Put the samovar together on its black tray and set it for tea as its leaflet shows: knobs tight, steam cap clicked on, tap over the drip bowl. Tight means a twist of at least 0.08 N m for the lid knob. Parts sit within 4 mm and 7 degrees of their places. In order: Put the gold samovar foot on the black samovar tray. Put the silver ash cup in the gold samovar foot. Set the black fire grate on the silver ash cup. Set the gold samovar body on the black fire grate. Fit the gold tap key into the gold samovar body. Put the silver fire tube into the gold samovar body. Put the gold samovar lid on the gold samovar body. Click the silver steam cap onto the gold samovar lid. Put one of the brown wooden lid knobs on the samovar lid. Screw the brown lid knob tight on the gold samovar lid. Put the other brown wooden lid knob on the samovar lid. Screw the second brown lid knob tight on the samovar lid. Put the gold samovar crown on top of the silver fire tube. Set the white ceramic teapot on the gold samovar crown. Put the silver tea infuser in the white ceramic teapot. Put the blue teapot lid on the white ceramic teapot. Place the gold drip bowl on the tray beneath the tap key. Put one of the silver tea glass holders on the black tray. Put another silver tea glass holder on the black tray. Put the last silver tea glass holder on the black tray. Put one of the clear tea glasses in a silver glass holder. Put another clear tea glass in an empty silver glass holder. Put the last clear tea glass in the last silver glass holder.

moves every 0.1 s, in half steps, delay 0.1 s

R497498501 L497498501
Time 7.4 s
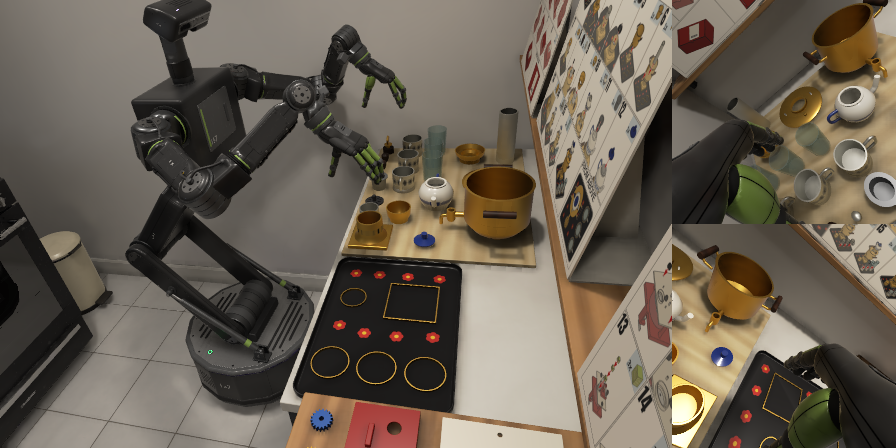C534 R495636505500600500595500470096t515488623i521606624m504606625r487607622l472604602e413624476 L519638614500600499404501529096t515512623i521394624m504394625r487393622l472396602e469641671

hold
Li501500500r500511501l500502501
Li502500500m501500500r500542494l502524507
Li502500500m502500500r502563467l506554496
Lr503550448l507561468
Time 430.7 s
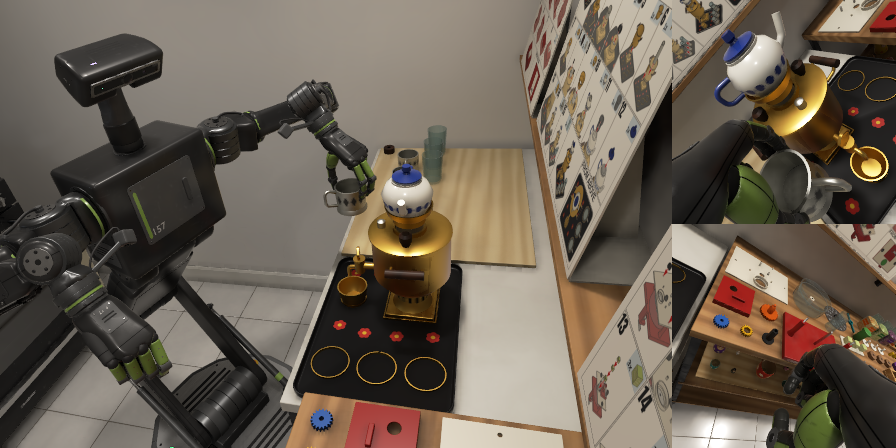C534 R412640371500600500583500444008t517531606i518564608m507543574r490541566l478539560e320613364 L490639491500600500417500556063t515493624i524415625m506414625r490457556l478458551e473617579

L454498416
L471502408
L482504402e545496380
L487506400e533490388
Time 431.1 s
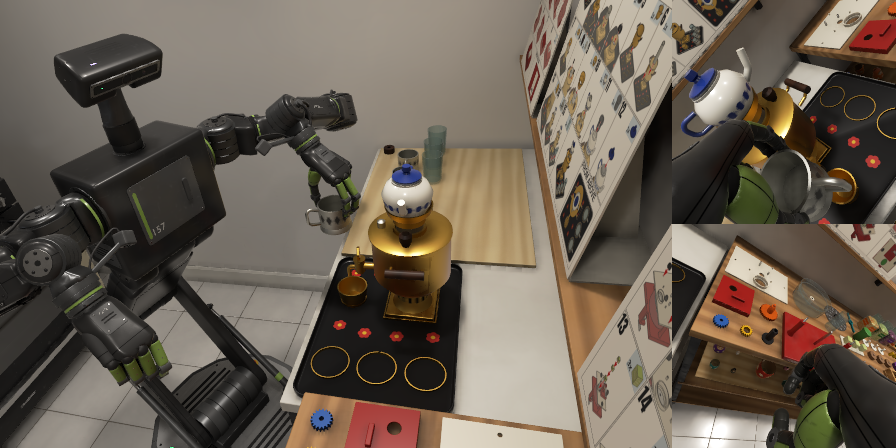C534 R412640371500600500583500444008t517531606i518564608m507543574r490541566l478539560e320613364 L481640470500600500417500556063t515493624i524415625m506414625r490457556l478458551e488618550

L499500399e521478400
L513494401e511476406
L525488404e505482415
L531486405
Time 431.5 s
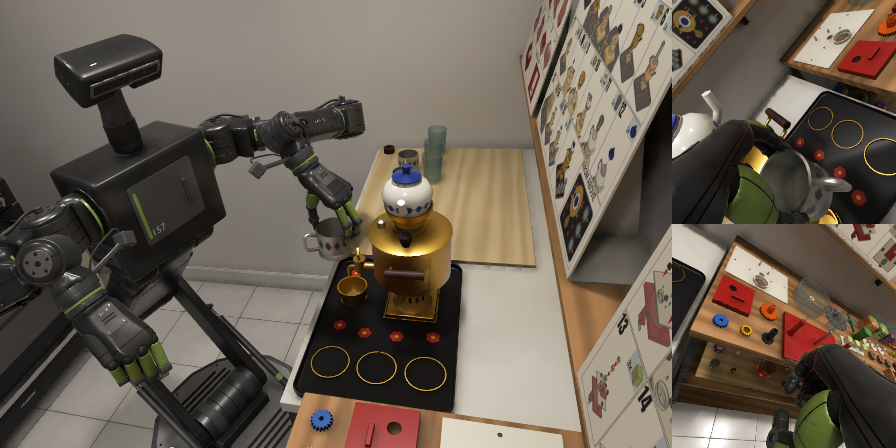C534 R412640371500600500583500444008t517531606i518564608m507543574r490541566l478539560e320613364 L483640448500600501417499556063t515493624i524415625m506414625r490457556l478458551e491614529

L535486406
L534490408498496499500
L533496407498484499500
L533506407498472499500
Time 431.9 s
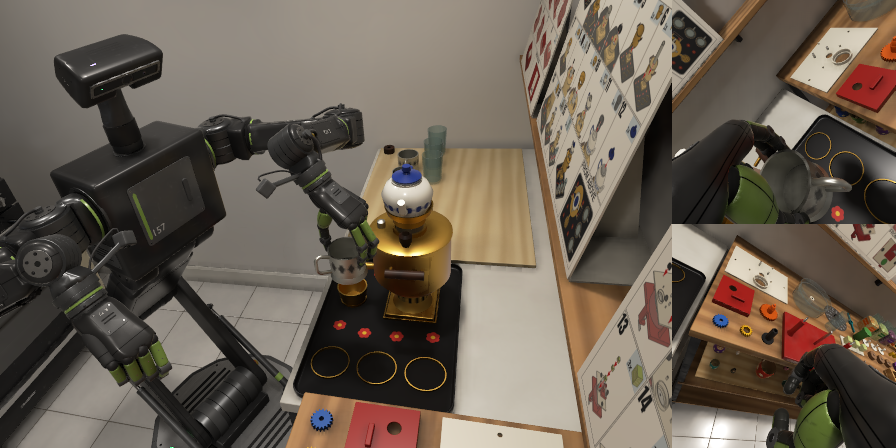C534 R412640371500600500583500444008t517531606i518564608m507543574r490541566l478539560e320613364 L490638427499600501414499551063t515493624i524415625m506414625r490457556l478458551e489612510

L546522422497464497500
L561540442497464497500
L575554463498464499500e481518454
L581560481498464499500e483518460
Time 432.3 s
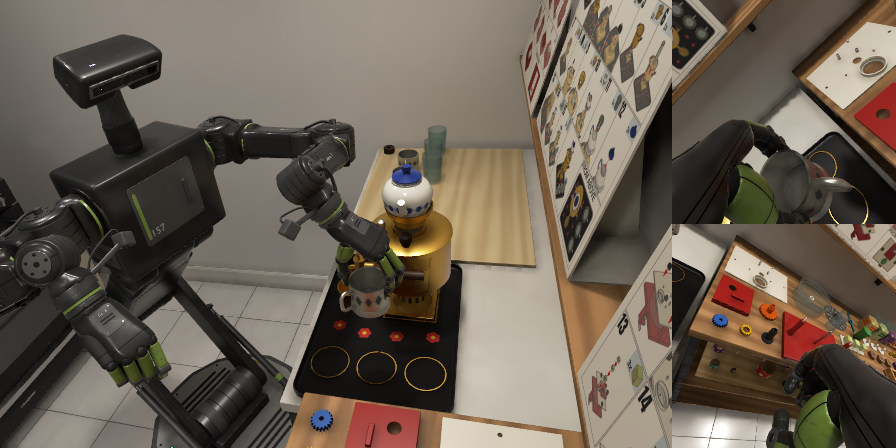C534 R412640371500600500583500444008t517531606i518564608m507543574r490541566l478539560e320613364 L502646412500600501404499527063t515493624i524416625m506414625r490457556l478458551e484613495

L578564491498464499500e483524464
L571572492498464499500e478530460
L559584496498464499500
L547592499498464499500
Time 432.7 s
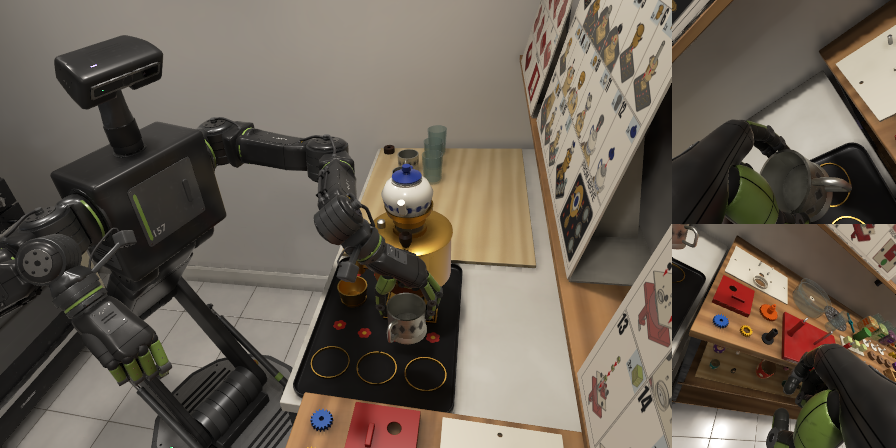C534 R412640371500600500583500444008t517531606i518564608m507543574r490541566l478539560e320613364 L516662409499600501400499501063t515493624i524416625m506414625r490457556l478458551e479619486

L530598502498464499500
L515598505499466497500
L506584505501472498500
L502562505500480500500
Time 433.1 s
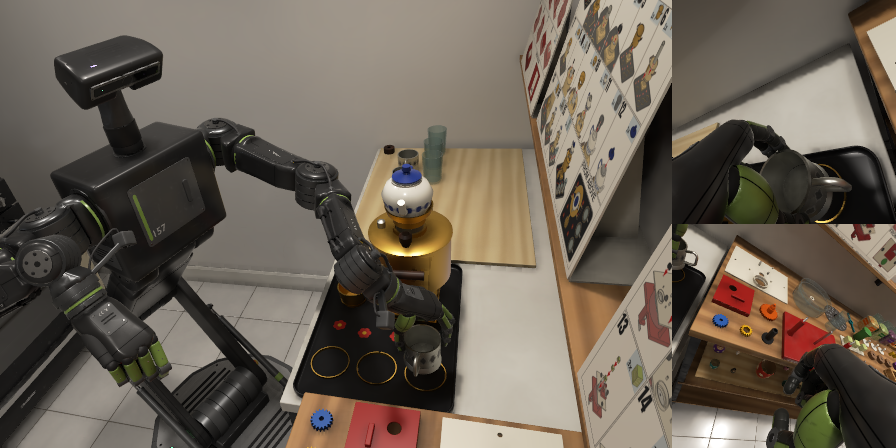C534 R412640371500600500583500444008t517531606i518564608m507543574r490541566l478539560e320613364 L521680409500600501402500479063t515493624i524416625m506414625r490457556l478458551e473627479

L500532504
hold
hold
hold
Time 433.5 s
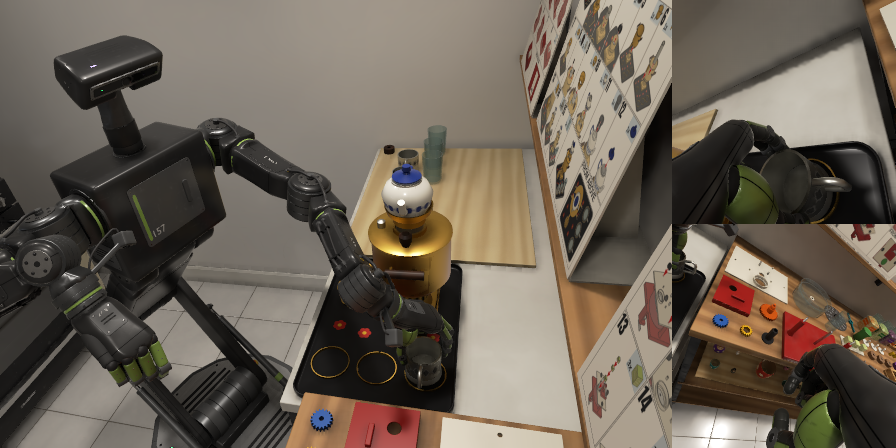C534 R412640371500600500583500444008t517531606i518564608m507543574r490541566l478539560e321613364 L521686409500600500404500473063t515493624i524416625m506414625r490457556l478458551e469631475

L498498504
hold
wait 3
L502504505497498501500
L506512505
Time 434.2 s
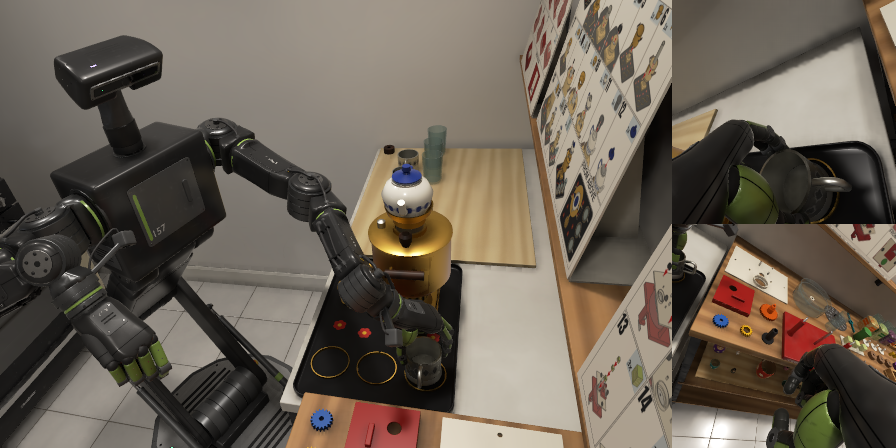C534 R412640371500600500583500444008t517531606i518564608m507543574r490541566l478539560e321613364 L521687409500600500404500473063t515493624i524416625m506414625r490457556l478458551e469631475

L505516504497498501500
L499512502
L498506504
hold
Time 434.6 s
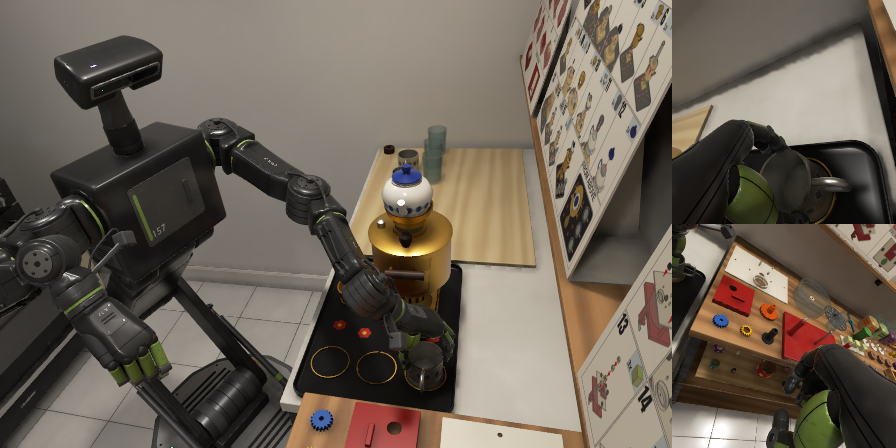C534 R412640371500600500583500444008t517531606i518564608m507543574r490541566l478539560e320613364 L522690409499600499404499472063t515493624i524416625m506414625r490457556l478458551e468633474

hold
L500498504
hold
L502498505
Lt501481499i498509500m501508499
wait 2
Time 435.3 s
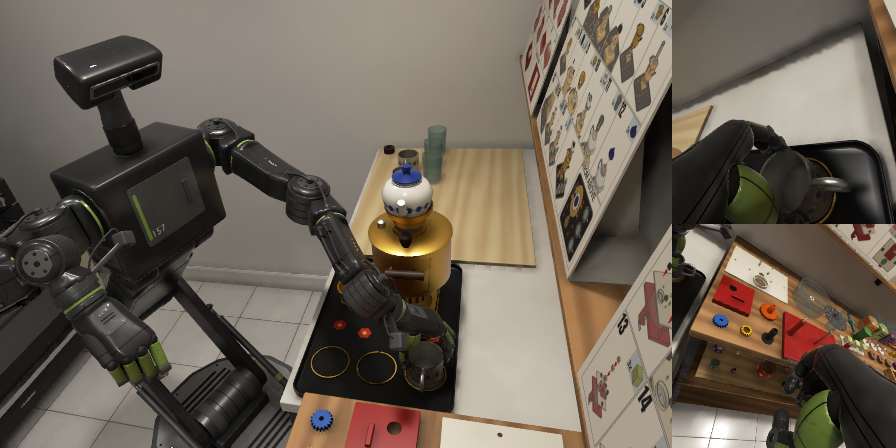C534 R412640371500600500583500444008t517531606i518564608m507543574r490541566l478539560e321613364 L522690409499600499404499472063t515493624i524416625m506414625r490457556l478458551e468633474

Lt501491500i500505500m500504500
Lt500500499i501500500m499500500
Lt500502500i500498500m500498500
L498498504t500503500i500496500m500496500
Lt500506501i500492500m500492500r500501502l500501501
Lm500495500r500500504l501502504
Lt500502500i500496500r500501504l500501503
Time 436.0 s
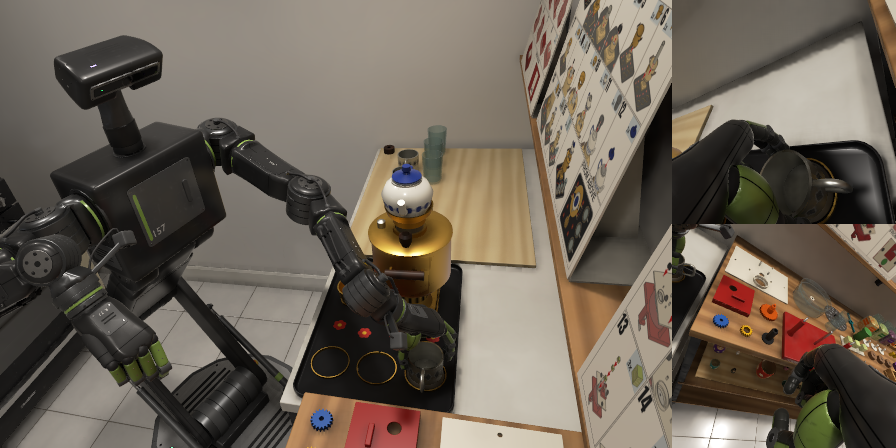C534 R412640371500600500583500444008t517531606i518564608m507543574r490541566l478539560e321613364 L522690410499600499404499472078t515500625i524408626m506407625r490458558l478459552e468633474

Ll501502505
Lr500503504l500500503
Lt500499500r500502504l500500503
Lr500501505l500500502
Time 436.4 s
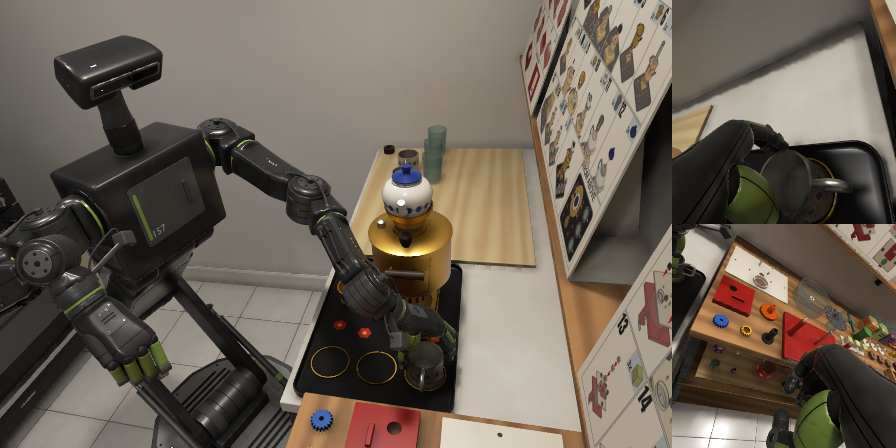C534 R412640371500600500583500444008t517531606i518564608m507543574r490541566l478539560e321613364 L522690410499600499404499472078t515500624i524407626m506407625r490460563l478460557e468633474

Lr500500502
Lr500500502
Ll500500501
hold
L497496503
Ll501501501
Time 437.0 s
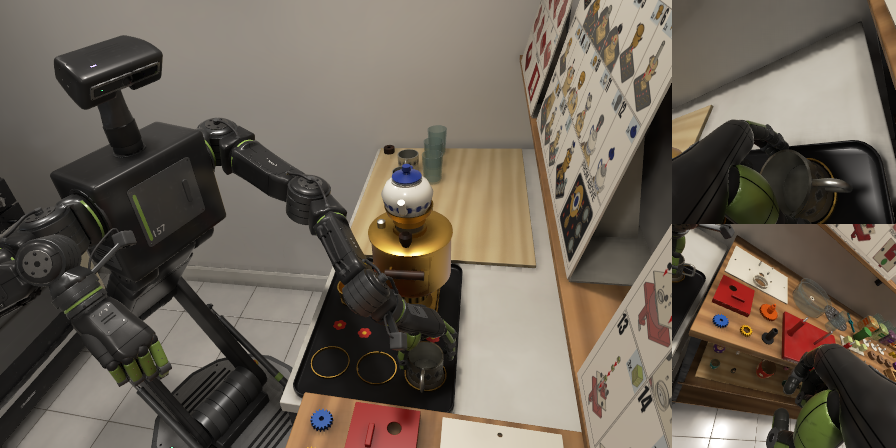C534 R412640371500600500583500444008t517531606i518564608m507543574r490541566l478539560e321613364 L522690409499600499404499472078t515499624i524407626m506407625r490460566l478460559e468633475

hold
hold
L498476504
L500452504
L500422504e515456507
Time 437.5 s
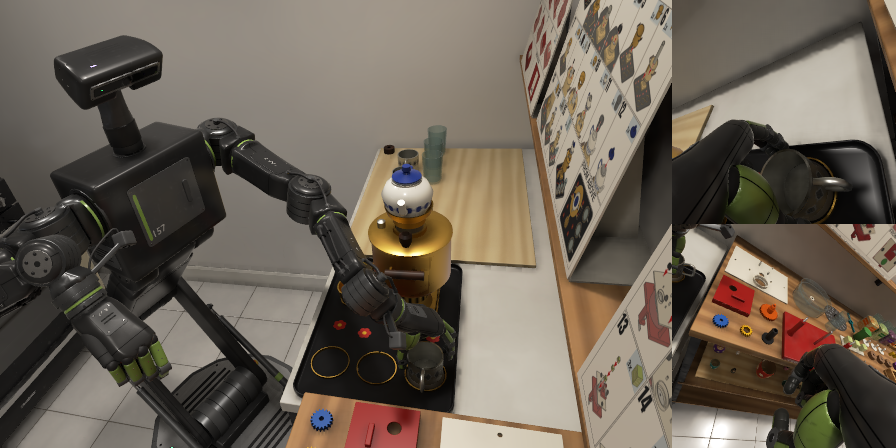C534 R412640371500600500583500444008t517531606i518564608m507543574r490541566l478539560e321613364 L522687409499600499404499472077t515499624i524407626m506407625r490460566l479461560e470631476

L501404507t500504500i500496500m500495500
L507394514
L512394523
L520394533
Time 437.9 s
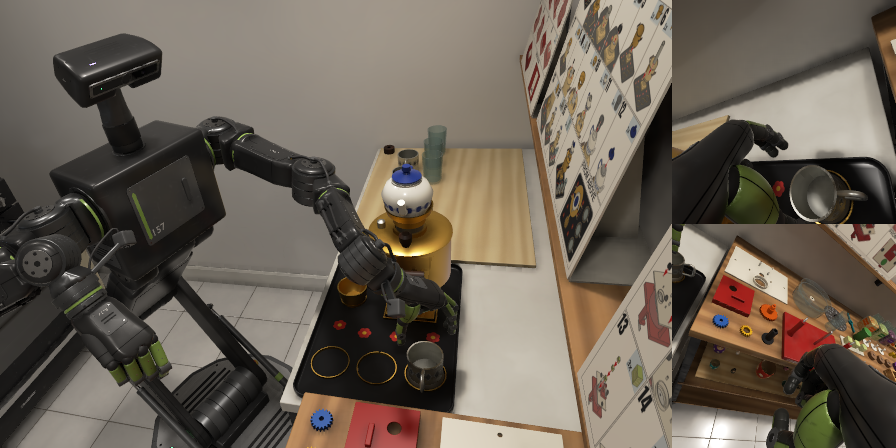C534 R412640371500600500583500444008t517531606i518564608m507543574r490541566l478539560e320612364 L523667411499600499404499472085t515503624i524403626m506403625r490460566l479461560e474620479

L526400540
L532404547
L534410552e517452530
L537410556e514448532
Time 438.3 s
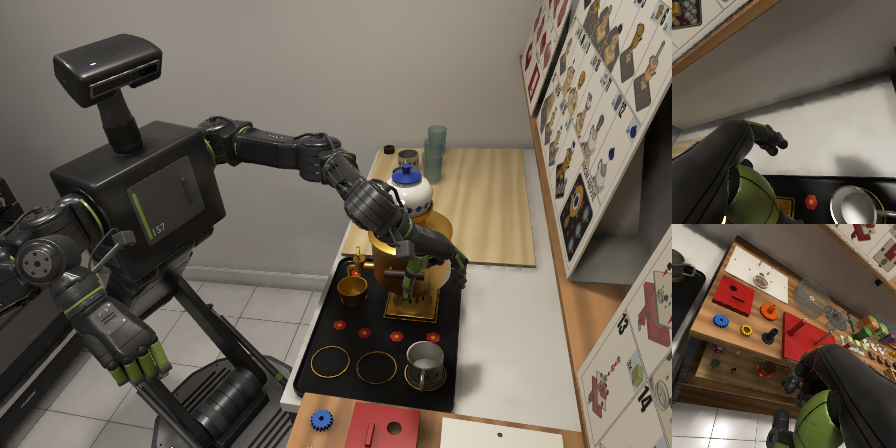C534 R412640371500600500583500444008t517531606i518564608m507543574r490541566l478539560e320612364 L528649418499600498404499472086t515503624i524403626m506403625r490460566l479461560e478612484

L538410556
L538410556
L538412558
L537412556
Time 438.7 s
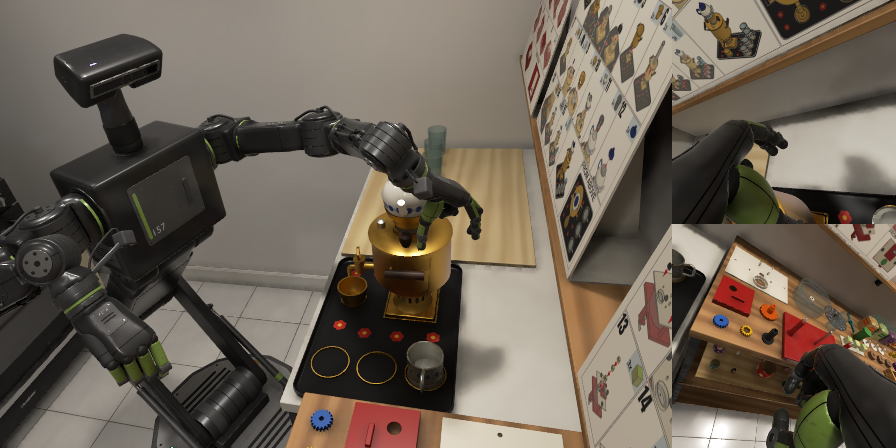C534 R412640371500600500583500444008t517531606i518564608m507543574r490541566l478539560e320613364 L537627431499600499404498472086t515503624i524403626m506403625r490460566l479461560e480599492

L538410558
L535416564
L533424574
L525442588
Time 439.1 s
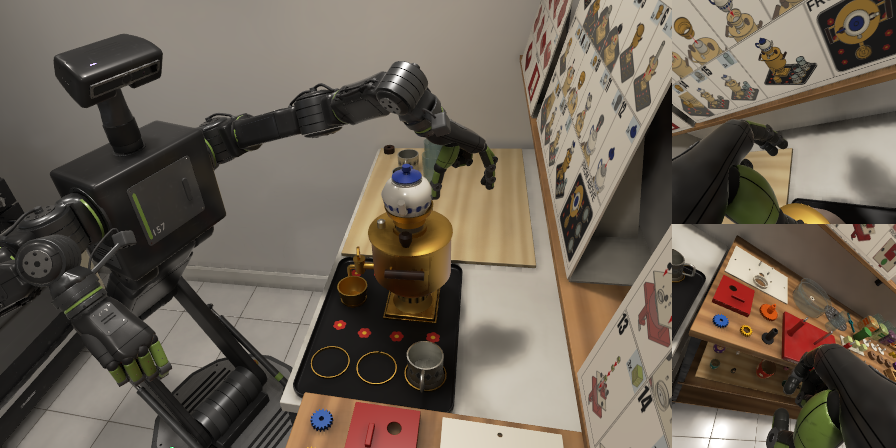C534 R412640371500600500583500444008t517531606i518564608m507543574r490541566l478539560e320613364 L545609444499600499404498472086t515503624i524403626m506403625r490460566l479461560e479590495

L517460600
L509480609e535504608
L501496612e530512614
L496506612
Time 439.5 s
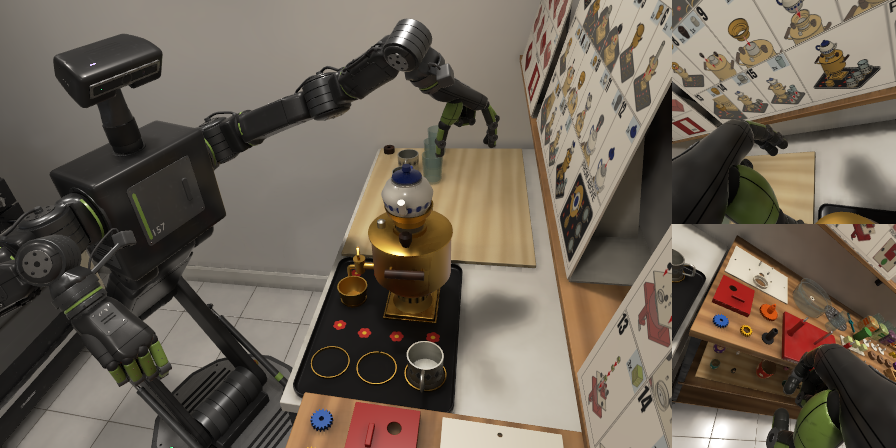C534 R412640371500600500583500444008t517531606i518564608m507543574r490541566l478539560e320613364 L549602465499600499404499472086t515503624i524403626m506403625r490460566l479461560e486590517

L494510611
L492514610
L492518610
L491526608504506502500
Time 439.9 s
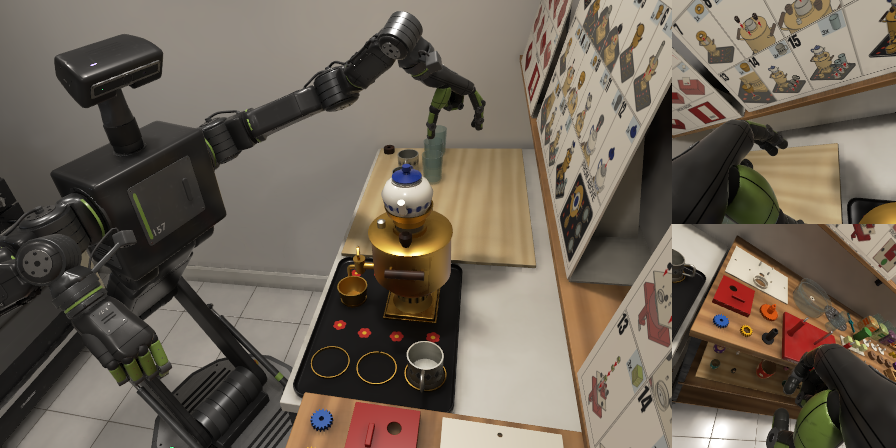C534 R412640371500600500583500444008t517531606i518564608m507543574r490541566l478539560e320613364 L548605488500600498404499472086t515503624i524403626m506403625r490460566l479461560e488597540

L490534605505512502500
L488542600505518502500e476532599
L486548595505522502500
L485552594508524501500
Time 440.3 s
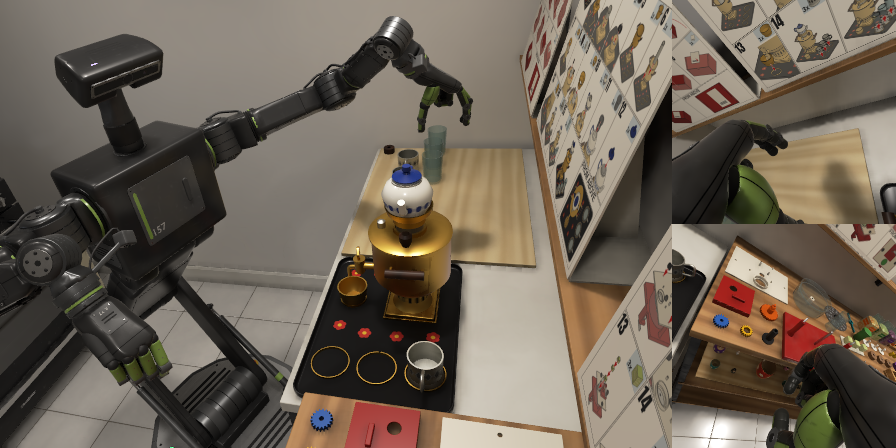C534 R412640371500600500583500444008t517531606i518564608m507543574r490541566l478539560e320613364 L546613511499600502402499482086t515503624i524403626m506403625r490460566l479461560e483604562

L483552593508524501500
L482550595508524501500
L482546595506522501500
L478540598506522501500
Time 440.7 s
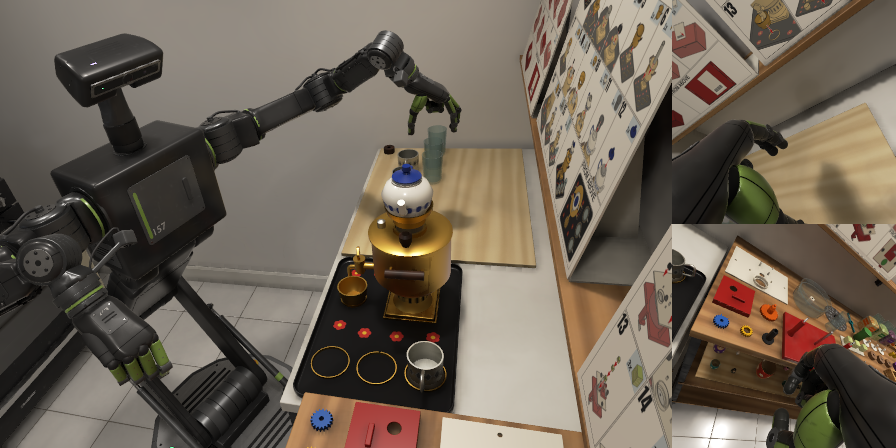C534 R412640371500600500583500444008t517531606i518564608m507543574r490541566l478539560e320613364 L543623528499600508400499498086t515503624i524403626m506403625r490460566l479461560e475610576

L476536599507524499500
L475536601507524499500
L476534599507524499500
L479536600507524499500
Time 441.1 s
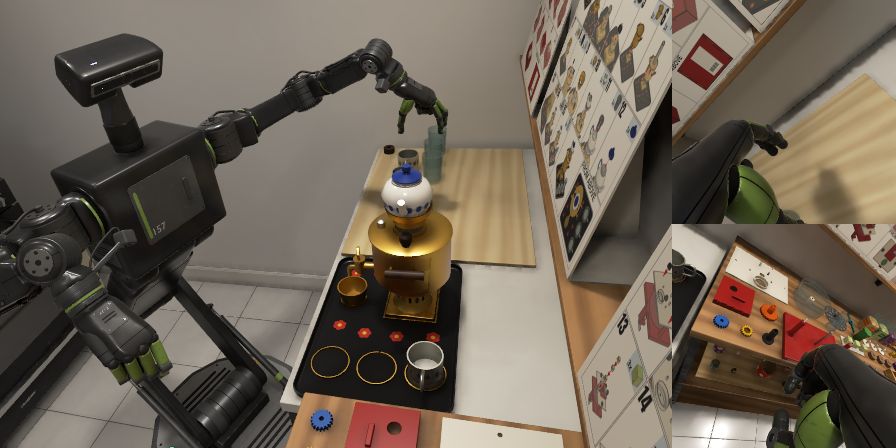C534 R412640371500600500583500444008t517531606i518564608m507543574r490541566l478539560e320613364 L539632550502599513401500515086t515503624i524403626m506403625r490460566l479461560e460614591

L483538597507524499500e432510540
L487542597507522499500e440512532
L492546597508522497500e447512525
Re503502497 L498548593508524497500e457510518
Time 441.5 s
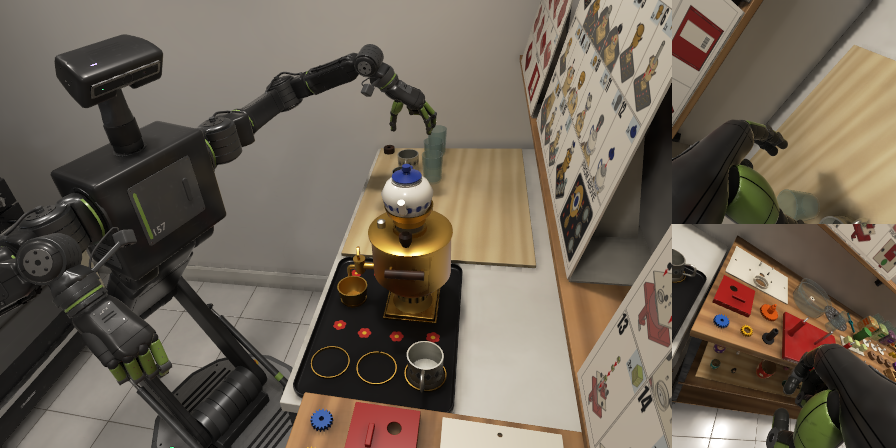C534 R412640371500600500583500444008t517531606i518564608m507543574r490541566l478539560e320613364 L535642574506598519406499534086t515503624i524403626m506403625r490460566l479461560e442617602

L502552593508524497500
L506554590506524496500
L505558592506524496500
L506556590507524494500
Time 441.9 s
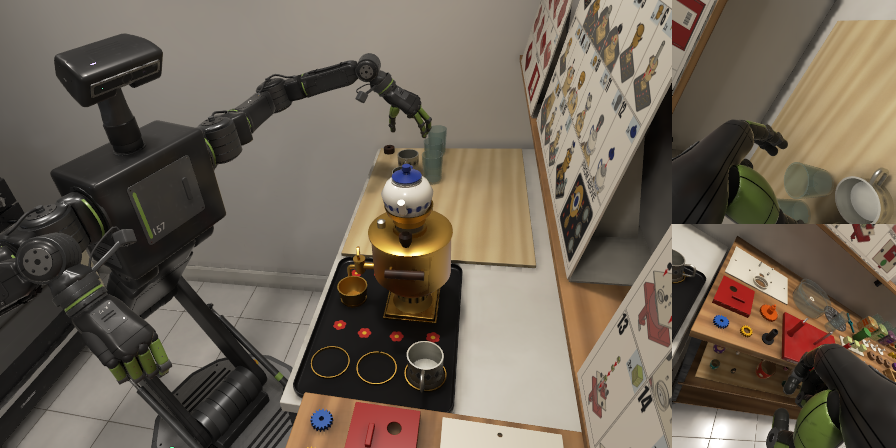C534 R412640371500600499583499444008t517531606i518564608m507543574r490541566l478539560e321614364 L536654595512597522413499550086t515503624i524403626m506403625r490460566l479461560e437619603

L504556589507524494500
L502558589507524494500
L503558582507522494500
L501556562507518494500
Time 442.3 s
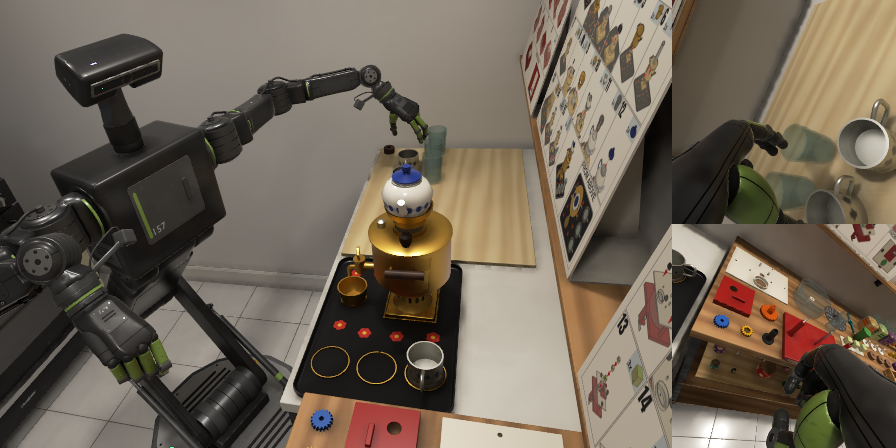C534 R412640371500600499583499444008t517531606i518564608m507543574r490541566l478539560e321614364 L537667615520595524423500564086t515503624i524403626m506403625r490460566l479461560e440621602

L499548537504514495500
L498528514
hold
hold
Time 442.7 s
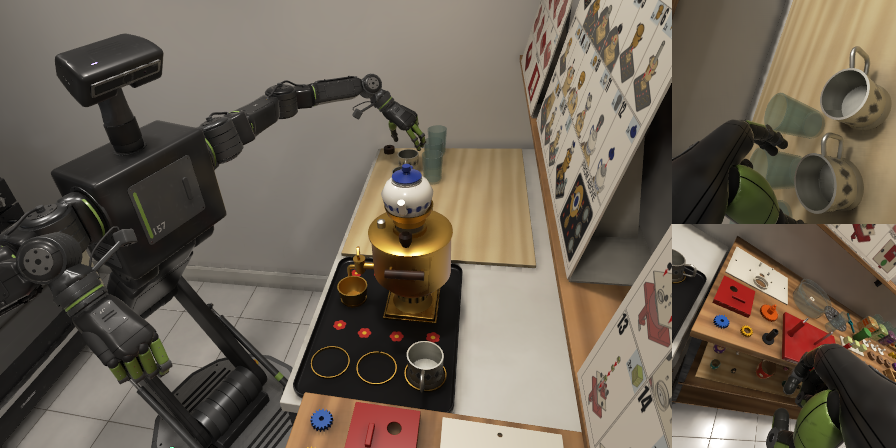C534 R412640372500600499583499444008t517531606i518564608m507543574r490541566l478539560e321614364 L538676622524594524429500570086t515503624i524403626m506403625r490460566l479461560e443622601

L498496499
L500500500
L499516497500496500500
L498532495503494499500
